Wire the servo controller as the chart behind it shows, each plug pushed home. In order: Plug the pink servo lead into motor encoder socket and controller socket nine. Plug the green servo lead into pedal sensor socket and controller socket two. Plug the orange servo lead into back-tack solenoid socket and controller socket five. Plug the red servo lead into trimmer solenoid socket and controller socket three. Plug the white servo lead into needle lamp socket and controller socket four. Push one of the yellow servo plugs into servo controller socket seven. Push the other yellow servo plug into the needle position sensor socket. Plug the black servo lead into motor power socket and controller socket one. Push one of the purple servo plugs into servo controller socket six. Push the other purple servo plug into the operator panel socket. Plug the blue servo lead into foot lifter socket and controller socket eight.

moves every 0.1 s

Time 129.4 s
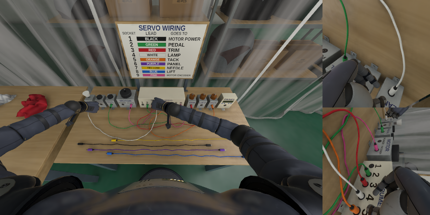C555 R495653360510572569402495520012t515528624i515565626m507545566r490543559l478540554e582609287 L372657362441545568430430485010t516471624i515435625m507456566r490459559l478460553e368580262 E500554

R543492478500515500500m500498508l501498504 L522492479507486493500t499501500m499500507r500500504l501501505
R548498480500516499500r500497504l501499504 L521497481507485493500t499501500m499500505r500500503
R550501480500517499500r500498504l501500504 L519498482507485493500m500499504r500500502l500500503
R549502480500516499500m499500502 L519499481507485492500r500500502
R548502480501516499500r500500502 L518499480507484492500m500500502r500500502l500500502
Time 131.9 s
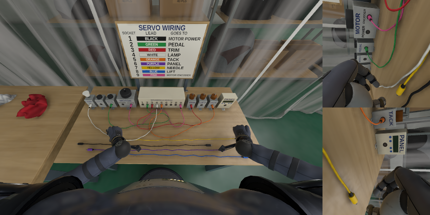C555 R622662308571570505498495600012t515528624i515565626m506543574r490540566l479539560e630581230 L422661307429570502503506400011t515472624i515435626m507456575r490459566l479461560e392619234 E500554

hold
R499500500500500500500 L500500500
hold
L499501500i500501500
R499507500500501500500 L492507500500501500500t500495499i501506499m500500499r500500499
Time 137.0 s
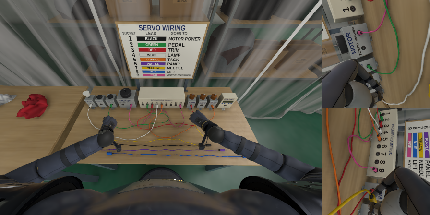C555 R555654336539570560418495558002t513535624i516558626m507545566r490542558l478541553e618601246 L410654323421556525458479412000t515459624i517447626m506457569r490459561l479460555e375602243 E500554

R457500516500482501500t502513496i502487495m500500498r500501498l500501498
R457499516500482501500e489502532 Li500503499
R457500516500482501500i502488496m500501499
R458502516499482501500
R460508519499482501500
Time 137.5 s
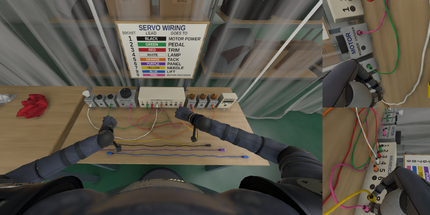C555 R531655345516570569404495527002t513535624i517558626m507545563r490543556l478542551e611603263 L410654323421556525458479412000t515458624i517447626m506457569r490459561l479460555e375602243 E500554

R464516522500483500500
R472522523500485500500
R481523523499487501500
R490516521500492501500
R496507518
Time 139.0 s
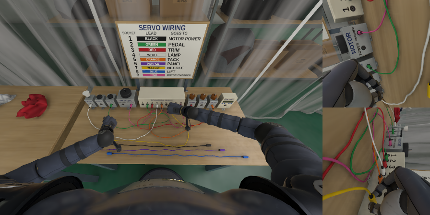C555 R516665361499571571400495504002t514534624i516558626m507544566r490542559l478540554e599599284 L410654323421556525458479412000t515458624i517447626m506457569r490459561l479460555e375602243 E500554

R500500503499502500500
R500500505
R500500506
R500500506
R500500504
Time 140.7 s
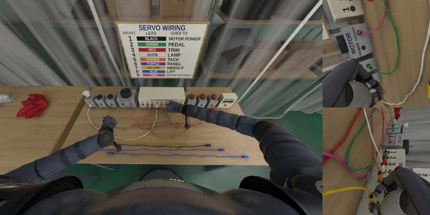C555 R516665364500571570400495505002t514534624i516558626m507544566r490542559l478540554e598598287 L410654323421556525458479412000t515459624i517447626m506457569r490459561l479460555e375602243 E500554

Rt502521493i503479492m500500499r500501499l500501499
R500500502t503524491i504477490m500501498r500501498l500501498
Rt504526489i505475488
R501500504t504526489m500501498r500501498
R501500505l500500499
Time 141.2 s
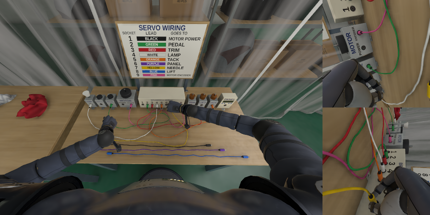C555 R516665365500571570400495505001t513535624i517557626m507545564r490543557l478541552e598598287 L410654323421556525458479412000t515459624i517447626m506457569r490459561l479460555e375602243 E500554

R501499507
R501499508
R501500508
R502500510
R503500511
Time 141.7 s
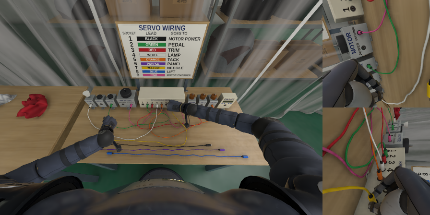C555 R516665367500572570400495505001t515535624i516557625m507545563r490543556l478541551e597596290 L410654323421556525458479412000t515459624i517447626m506457569r490459561l479460555e375602244 E500554

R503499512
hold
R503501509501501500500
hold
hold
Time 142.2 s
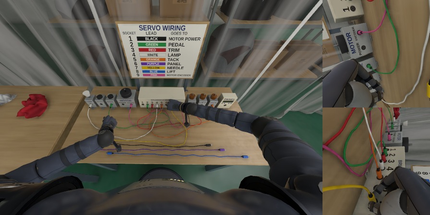C555 R516665368499572570400494505001t515536624i516557626m507545563r490543556l478541551e596596290 L410654323421556525458479412000t515459624i517447626m506457569r490459561l479460555e375602244 E500554

hold
R502500504t501523491i504477490m500500499
R501499501t500511497i501489497 Lt500499499i500500499
R501498500t501500500i501500500m500500501 L501501499501498499500t500507500i499493500m500500503r500500502l500500502
R501496498t501498500i501502500m500500501 L501501496502497498500t500514500i498487500m500500505r500501505l500500503
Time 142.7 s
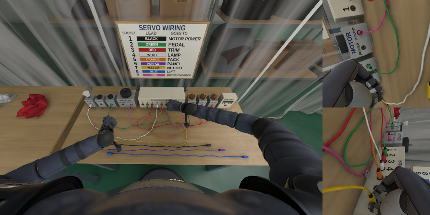C555 R516665367500571570400495505002t514535624i516558626m507545563r490543556l478541551e597597288 L410654323421556524458479412000t515459624i517446625m506457569r490459561l479460555e375603243 E500554

R501492496t500497499i500503499 L500501494503495497500t500514500i498488500m500500505l500500502
R501491492t500496500i500503500 L500502492504492496500t500508500m500500502r500500502l500500502
R500489491t500495500i499506500m500499503r500499502l501499502 L501503489505490495500m500500501r500500501
R500487490m500500504r500498506l500499503 L501503487506489494500l500501501
R500484489m499499507r500499504l500499503 L501504485506488493500
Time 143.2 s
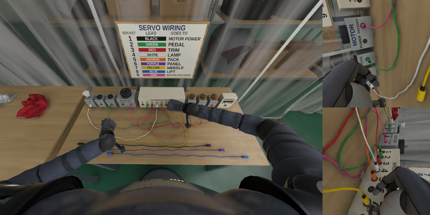C555 R517659363500571570400495506011t515529624i516565626m507545566r490542559l478540553e601596286 L410656317423562517471490405013t515473624i515433625m507457574r490460566l478460559e377605239 E500554

R500483487m499500504r500497504l501499505 L501505485506487493500
R501484488r500498504l501499504 L500506486506488494500t500499500l501500501
R501485490m500500502l501499504 L500507487506489494500
R500487491m500500502l500500502 L501510488505491495500
R500490493m500500502r500501501 L501511490503493497500
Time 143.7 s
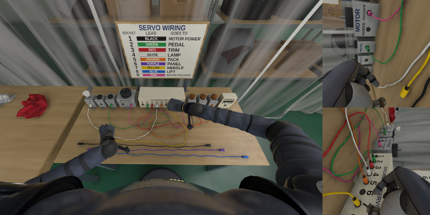C555 R517651357500571570400494506012t515528624i516566626m506544572r490539565l479539559e605593283 L410660309429570508492503400012t515472624i515433625m507457574r490460566l479461560e380609233 E500554

R500495496i499499500m500500502r500501501 L500507494502496498500
R500498499
hold
Rm500500501
L500501500
L499509500
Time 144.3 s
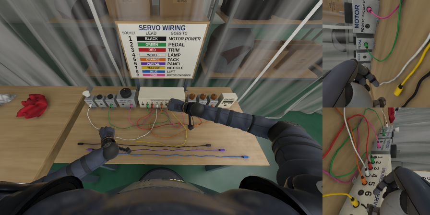C555 R517649356500571570400495506011t515528624i515566626m506544574r490540566l478539559e606593283 L411662308430571507495505400012t515472624i515433625m507457574r490460566l479461560e381610231 E500554

L498517501500501500500
L497522501500502500500
L498522500e503502501
L499518500
L500512500
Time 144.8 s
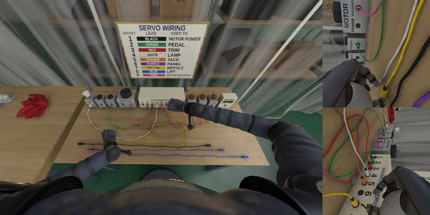C555 R517650356500571570400495506011t515528624i515565626m506544574r490540566l478539559e606593283 L410673308430571508493505400012t515472624i515433625m507457574r490460566l479461560e383612231 E500554

L501507500
hold
Lt503500501
L499501500t503496499i500504499l500500499
Lt504489497i502511497m500500497r500500497l500500497
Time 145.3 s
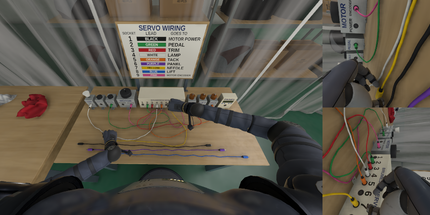C555 R517650356500571570400494506011t515528624i515565626m506544574r490540566l478539559e606593283 L410674308430571508494505400009t512471624i515436625m507457574r490460566l479460559e384613231 E500554

Lt504485496i502515496
Lt503489497i501510497m500500497r500500497l501500497
Lt502496499i501505499m500500497r500500497
Lt502495499i501505499m500500497r500500497l501499498
Li501506498m500500497r500500497l500500498
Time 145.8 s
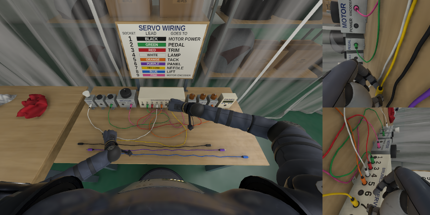C555 R517650356500571570400494506011t515528624i515565626m506544574r490540566l478539559e606593283 L410674308430571508494505400001t514465622i516441624m507457569r490460561l479460555e384612231 E500554

Lt502494499m500500497r500500497l500500498
hold
L499499499m500500497r500499498l500499498
L499491499499502501500
L499481501498504502500t502495499i501505499m500499498l500499498
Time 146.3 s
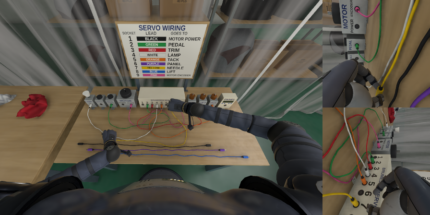C555 R517650356500571570400495506011t515528624i515565626m506544574r490540566l478539559e606593283 L410671308429570509491504400002t515465623i516441624m507457564r490460558l478459552e383612231 E500554

L498474506497507504500t501498500i500502500r500499499l500499499
L495472511495510505500t500499500i500501500m500499500r499498500l500500501
L492475515494512506500i500502500m500500502
L491479518493514507500r500500502
L491483519493514507500l501500501
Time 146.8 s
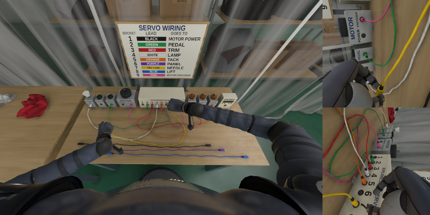C555 R517650356500571570400495506011t515528624i515565626m506544574r490540566l478539559e606593283 L406658316425563518470492405003t515466623i516440625m507456566r490458558l478459553e375603236 E500554

L491487518493514507500t500497499i501504499
L490492517494515507500t500496499i501505499
L490496516494515507500i500503499
L490499515493514507500i500504499r500499499
L489500515493514507500t500495498i501505498m500500499l500500499
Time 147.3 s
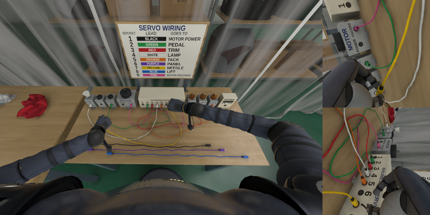C555 R517650356500571570400495506011t515528624i515565626m506544574r490540566l478539559e606593283 L401655326423556531449475418002t515466623i516440625m507456566r490458559l479459553e369594241 E500554

L489500515493515507500t500494498i501507498m500499498r500499498
L489500515493515507500t500493498i501507498l500500498
L489500515494514507500t500491498i501508498r499499498
L489500515494514507500m500500499l500499499
L490500515493515507500i501509497
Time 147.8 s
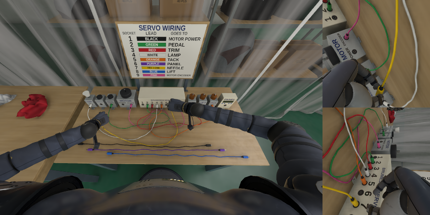C555 R517650356500571570400495506011t515528624i515565626m506544574r490540566l478539559e606593283 L395655334426550545433457439002t514465623i516441625m507455563r490457556l478458551e366586245 E500554

L489500516493515507500t501492498i501508497
L488501516493514507500i501510497
L489501515493514507500t501491497
L489500515493515507500t502490497
L489500516493515507500
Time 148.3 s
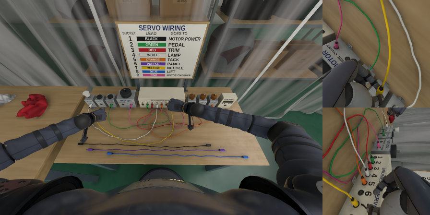C555 R517650356500571570400495506011t515528624i515565626m506544574r490540566l478539559e606593283 L389655344434547559427441465002t514465624i516441625m507455563r490457556l478458551e364582249 E500554

L489503517493514507500
L490508518493514507500
L491515520493515507500t501492498i502508498
L492520522494515507500t500493498i501507498
L494521522494513506500t500494499i501506498
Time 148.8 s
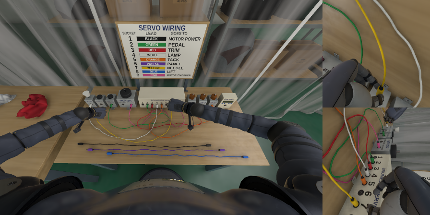C555 R517650356500571570400495506011t515528624i515565626m506544574r490540566l478539559e606593283 L384661354444547568430429490002t514465624i516441625m507455563r489457556l478458551e367583258 E500554

L496518520495510505500t501493498i501508497
L498511518497506503500t501492497i501509497
L499504515499503502500t501493498i501507498
L500500508t501494498i501506498
L500499503t501497499i501504499m499500501r500501501l501501501
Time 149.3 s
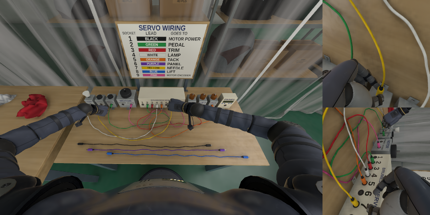C555 R517650356500571570400495506011t515528624i515565626m506544574r490540566l478539559e606593283 L383666363448547572434425501002t514465624i516441625m507455563r490457556l478458551e371586265 E500554

Lt500496499m499501502r500501502l501501502
Lt500496499m500501503
hold
L500499501500501500500
L499499503500502500500
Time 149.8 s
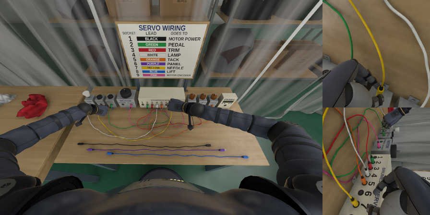C555 R517650356500571570400495506011t515528624i515565626m506544574r490540566l478539559e606593283 L383666363449547572433425501002t514465624i516441625m507456566r490458558l479459553e372586266 E500554

L498499504
L499499505501501500500m500500501r500501501l500501501
L500499506
L501499506
hold
